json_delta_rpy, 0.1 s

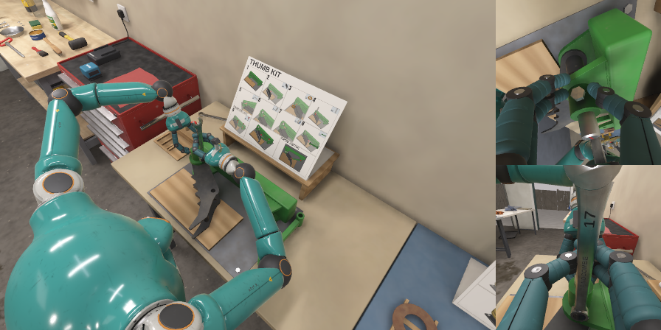R 459 213 218, 0 100 0, 99 0 11, 0, tips 0 3 141, 12 3 146, -12 3 145. L 472 275 127, 2 -43 -90, 92 -35 19, 22, tips 0 20 146, 12 -18 146, -12 -20 147. Base. Camera 60 -404 900, 48 44 -75, 68 -73 0

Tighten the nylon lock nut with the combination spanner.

{"right": {"position": {"x": -15.9, "y": 0.2, "z": -7.4}, "rotation": {"roll": 0.0, "pitch": -10.7, "yaw": -0.1}}, "left": {"rotation": {"roll": -0.1, "pitch": 5.0, "yaw": 0.0}}}
